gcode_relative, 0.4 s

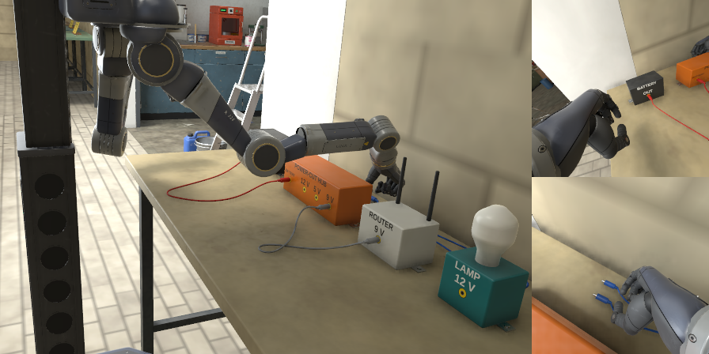R 681 -190 35, -14 35 -93, 99 13 -10, 6, tips 18 32 107, 18 62 108, 6 43 74, -10 40 66, -21 39 60. L 310 329 195, 22 -33 -92, -97 -9 -21, 5, tips 18 -32 106, 18 -62 108, 6 -43 74, -10 -40 66, -21 -39 59. Base. Camera -163 -1212 499, 43 85 -32, 90 -43 7

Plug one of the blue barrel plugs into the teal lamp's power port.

T1 G91 G1 X-5.7 Y12.7 Z-26.5 A-0.5 B0.0 C0.5 S5.8
T2 G91 G1 X0.0 Y0.0 Z0.0 A0.0 B0.0 C0.0 S5.1
